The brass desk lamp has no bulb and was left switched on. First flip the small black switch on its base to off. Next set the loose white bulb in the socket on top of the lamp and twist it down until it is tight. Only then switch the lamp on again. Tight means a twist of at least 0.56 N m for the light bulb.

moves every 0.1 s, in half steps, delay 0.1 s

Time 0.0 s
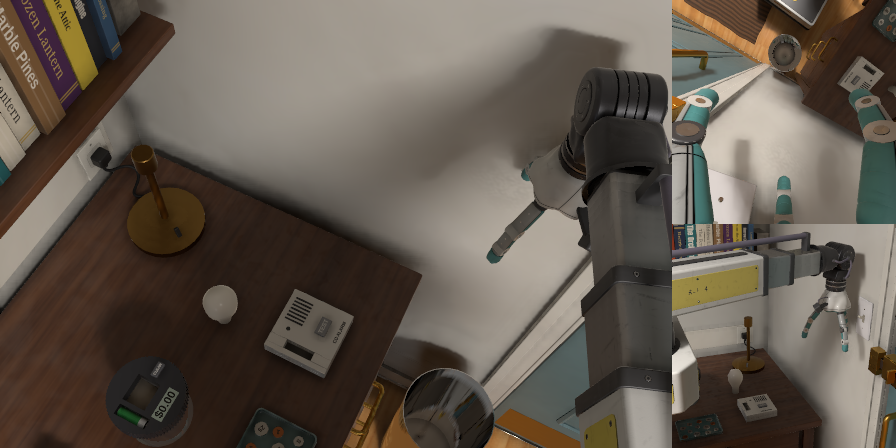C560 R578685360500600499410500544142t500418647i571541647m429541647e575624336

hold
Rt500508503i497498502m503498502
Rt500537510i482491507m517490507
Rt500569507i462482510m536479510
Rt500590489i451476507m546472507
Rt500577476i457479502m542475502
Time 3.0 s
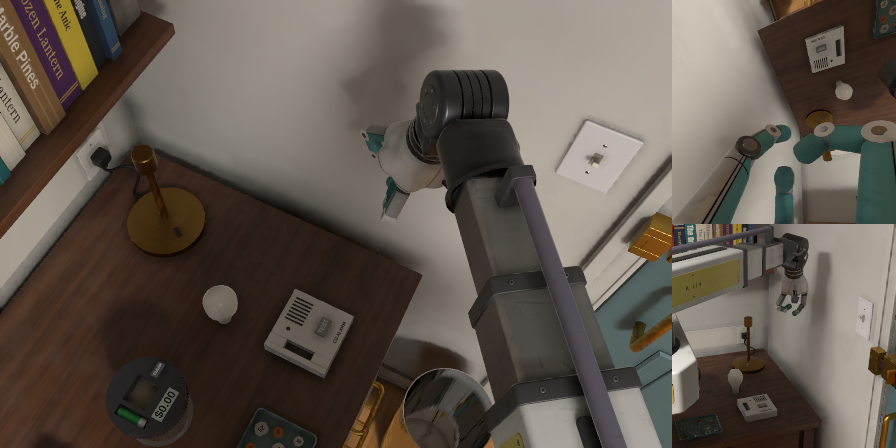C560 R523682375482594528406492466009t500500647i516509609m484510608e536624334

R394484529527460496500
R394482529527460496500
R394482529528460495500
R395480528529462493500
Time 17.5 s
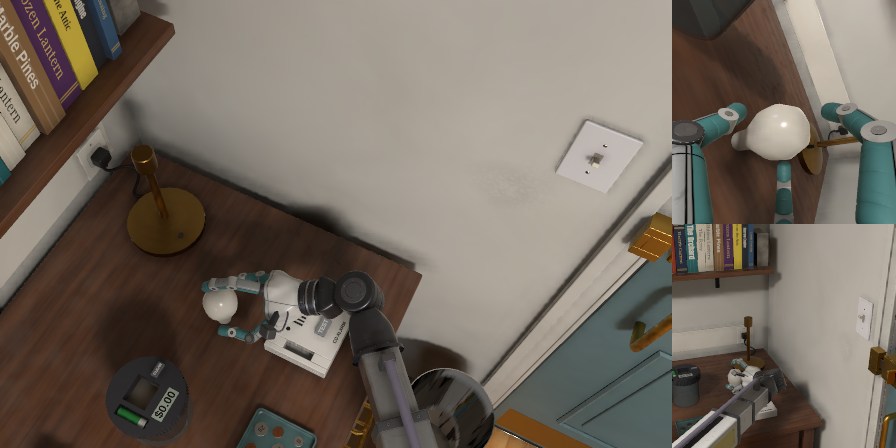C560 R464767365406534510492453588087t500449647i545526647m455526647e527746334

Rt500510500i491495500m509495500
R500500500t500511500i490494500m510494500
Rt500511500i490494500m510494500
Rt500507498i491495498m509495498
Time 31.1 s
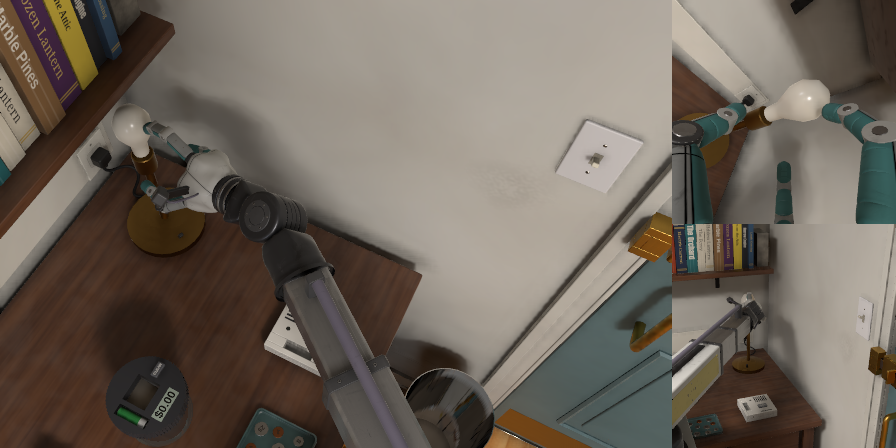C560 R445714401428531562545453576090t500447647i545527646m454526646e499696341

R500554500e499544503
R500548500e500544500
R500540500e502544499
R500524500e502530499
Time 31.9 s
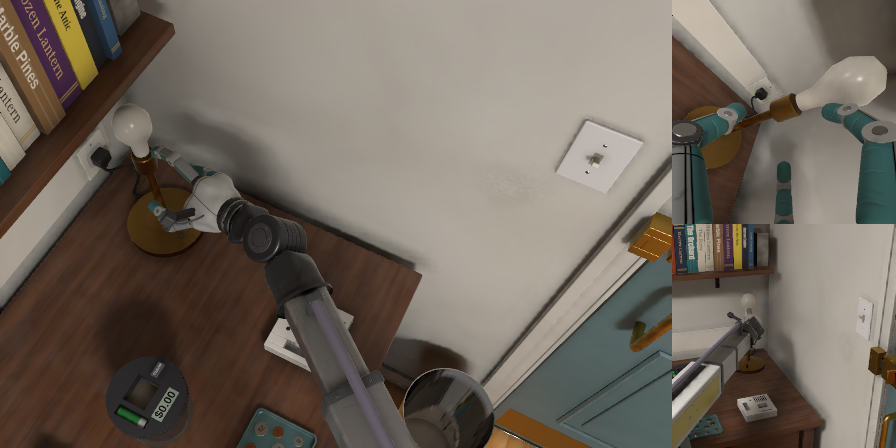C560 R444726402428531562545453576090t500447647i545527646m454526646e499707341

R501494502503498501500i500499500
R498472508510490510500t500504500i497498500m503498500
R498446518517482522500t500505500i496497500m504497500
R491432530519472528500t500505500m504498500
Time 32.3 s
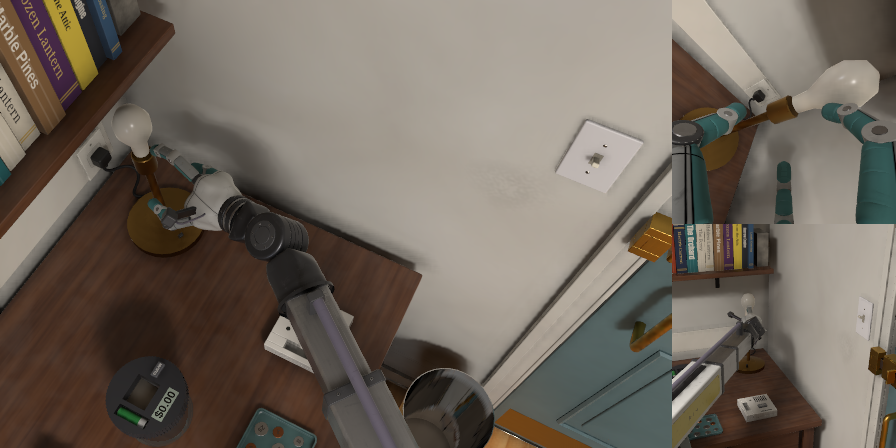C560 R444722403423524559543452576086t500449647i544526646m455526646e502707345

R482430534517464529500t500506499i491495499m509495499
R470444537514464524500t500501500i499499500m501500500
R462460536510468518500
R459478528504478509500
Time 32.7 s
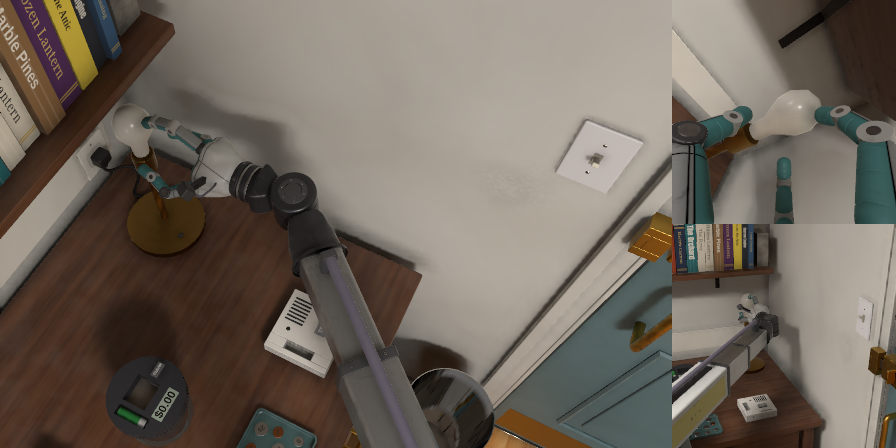C560 R439709409408502540534450580075t500454646i539522646m461523646e503707364

R462490519503490505500
R476494507501496502500
R492498503
hold
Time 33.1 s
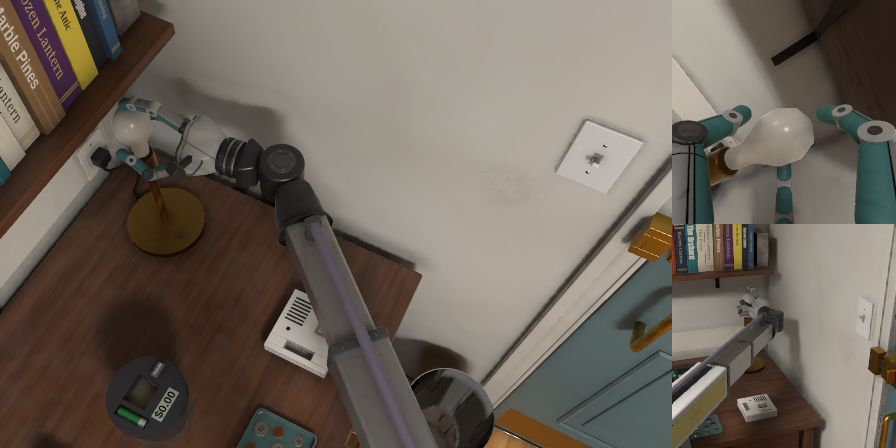C560 R432706413406499533529450582079t500453647i541523646m459524646e499707370

hold
Rt500502500i498499500m501499500
Rt500505500i495498500m504497500
Rt500508500i492496500m507496500
Rt500510500i491495500m510495500
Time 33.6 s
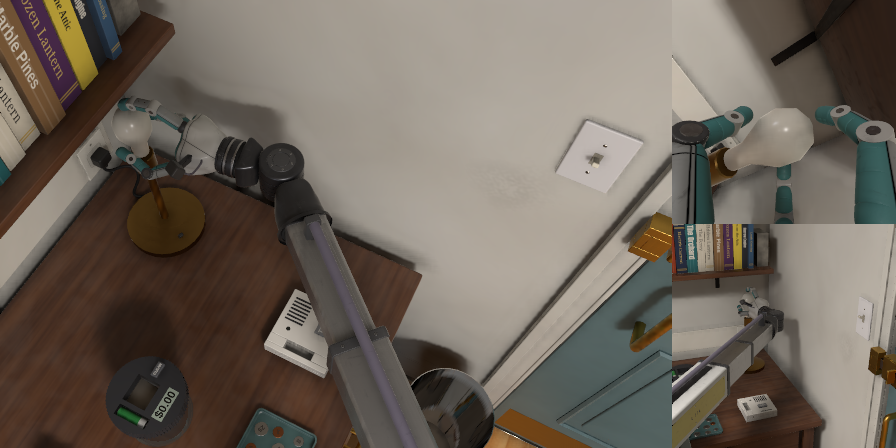C560 R432706413406499533529450582070t500457647i537522646m462522646e499707370

Rt500504500i498498500m503498500
Rt500509498i489494498m511494498
Rt500520493i475485490m525485490
Rt500531487i462478480m538478480
R501500497500506500500t500532486i462478478m538477478
R502500496500512500500t500531487m538478479
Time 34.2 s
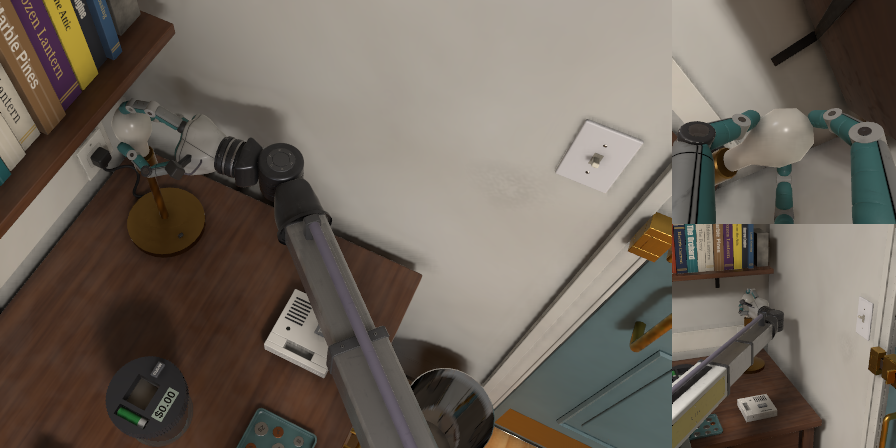C560 R432706413406499533529450581058t500463646i532518646m467519646e498707369

R501500494500524500500
R498502494499536498500
R497502492499550498500
R496504493499560498500
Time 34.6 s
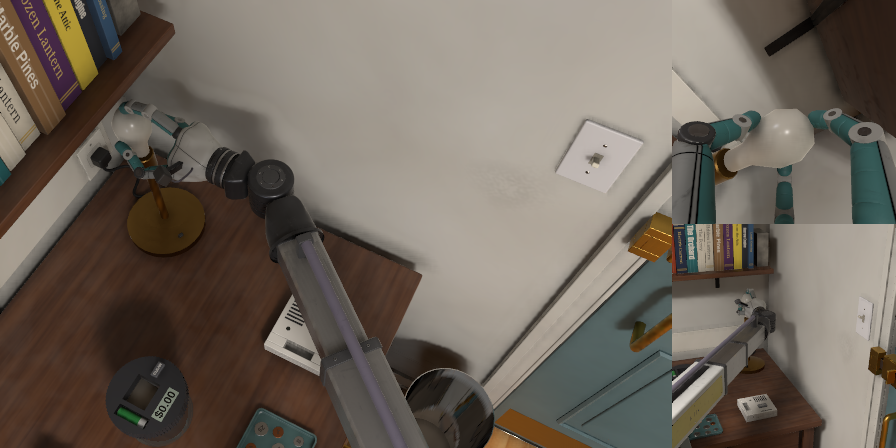C560 R432706413415499552546450574058t500464646i532519646m468520646e492707355

R496504493499566498500
R494504495499568498500
R494504495499568498500
R494502495500568500500t500529488m536476479
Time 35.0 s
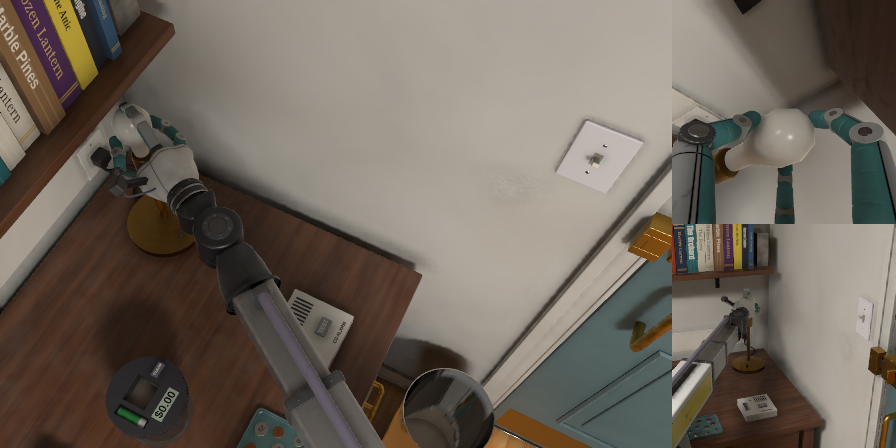C560 R431707413448500586575451545058t500465645i532519646m468520646e473707338

R495504496499568498500
R493504497499568498500
R493504497499570498500
R494504499497570499500
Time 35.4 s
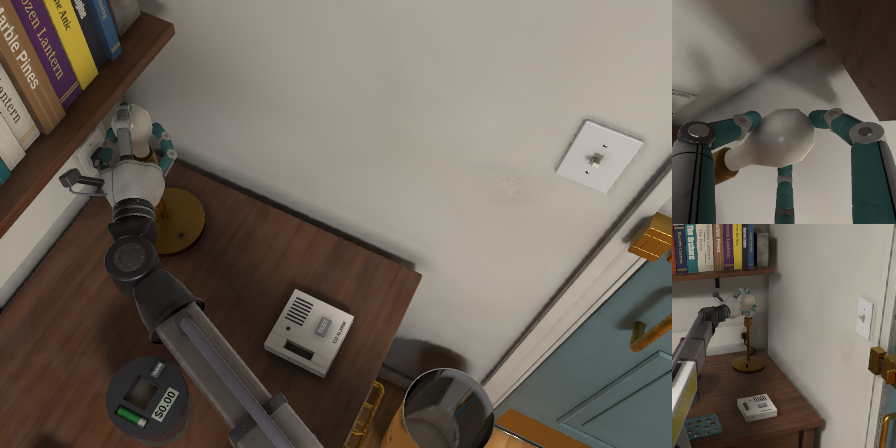C560 R431707413489500599586450509058t500464646i532519646m468520646e454707333

R494504499497568499500
R494504499497564499500
R494504499497556499500
R496504498498546501500
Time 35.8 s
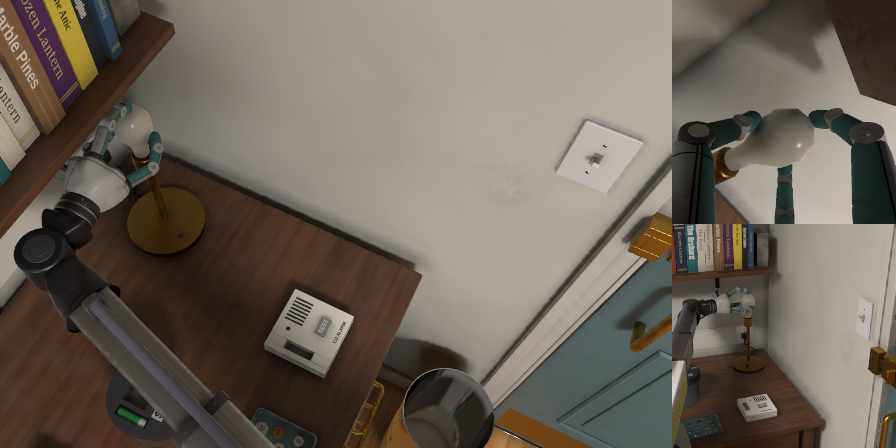C560 R431707413537500593581450468058t500464646i532519646m468520646e426707339

R499504498498532501500
R501504497497520499500
R501504497497512499500
hold
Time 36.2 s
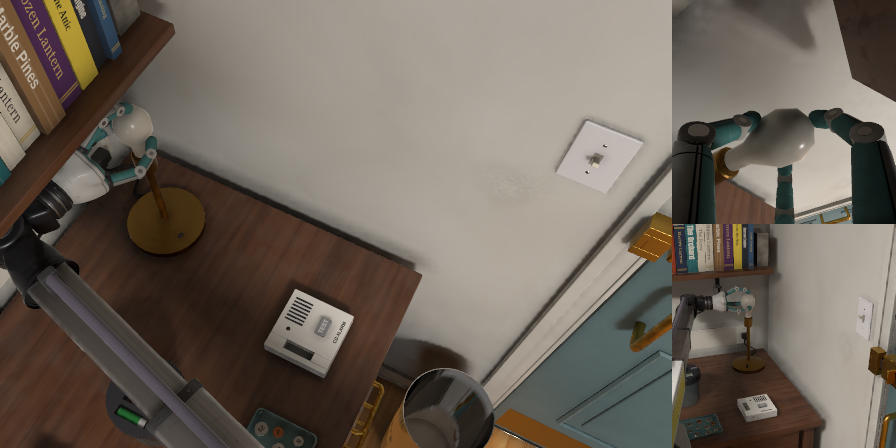C560 R430707413559499581570450449058t500464646i532519646m468520646e412707347

hold
hold
Rt500516495i479488492m520487492
R498504501t500501500i500500501m501500500
Rt500499500m499500500
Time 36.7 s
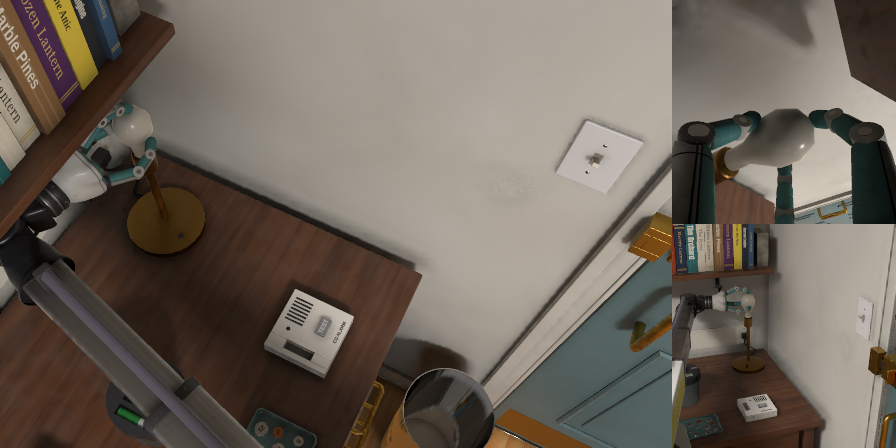C560 R430707413560499580569450448058t500464646i532519646m468520646e411707347

R499504498498498501500i500501500
R502504499498492501500t500499500m500499500
R502502499498484501500i499500499m499500500
R504500499500472500500t500496500i502501499m496502500
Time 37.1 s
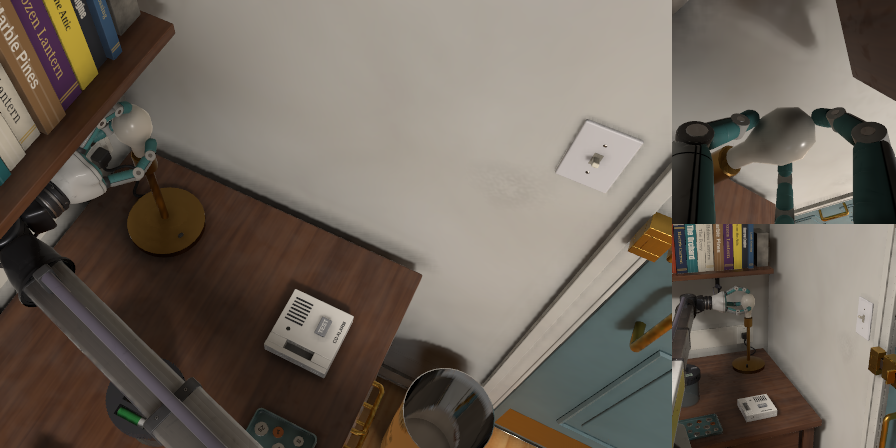C560 R430707413557500582572450451064t500462646i536521647m466521646e414707345

R506500498500456500500t500492500i506503499m493504500
R511500498500442500500t500492501i506502500m494503500
R512498497500432500500m496501500
R511498498500426500500i501500500
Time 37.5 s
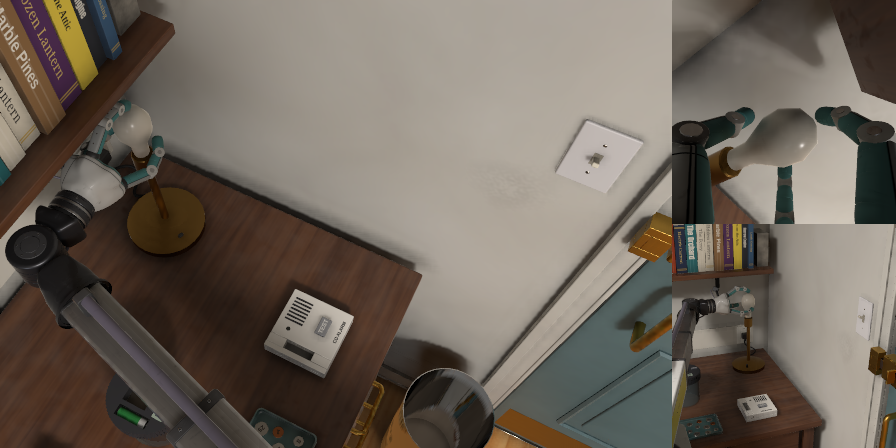C560 R431707413525500597584450479077t500454646i541524646m460524646e437707335

R511498498500424500500t500499500
R510498500500424500500
R509498503500424500500i500500501
R509500503500424500500
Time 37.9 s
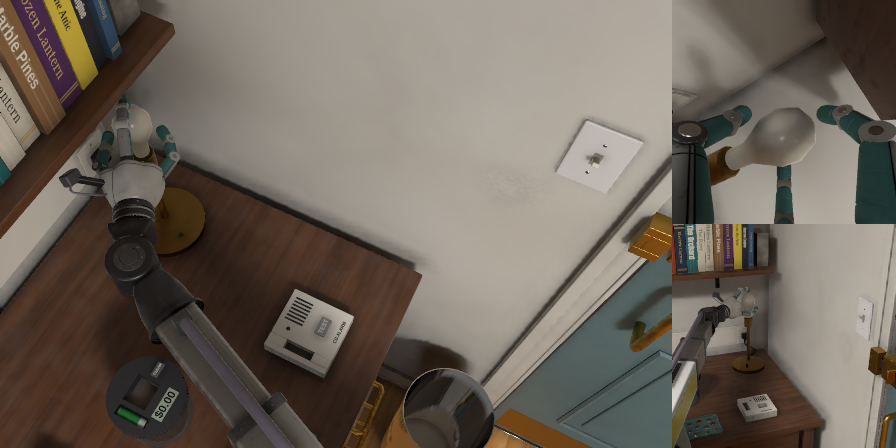C560 R431707413470500595583450526078t500453647i541523646m459524646e468707336

R511500505500424500500
R509498506500426500500
R508496509501428502500
R508496509501436502500
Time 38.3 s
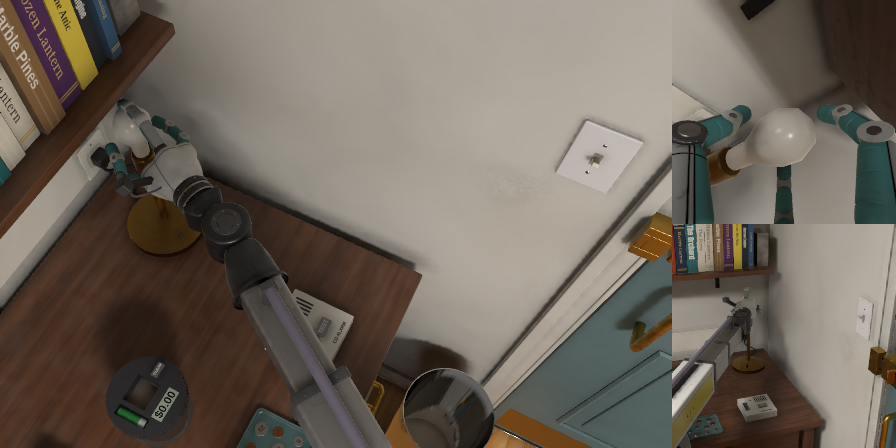C560 R431707412424500566557450565079t500453647i541524647m459523646e491707353

R506498508503446501500t500502500i498499500m501499500
R502498506502462499500t500505500i495497500m504497500
R501500504500476500500t500509500i493496500m507496500
R501498502t500510500i491495500m510495500
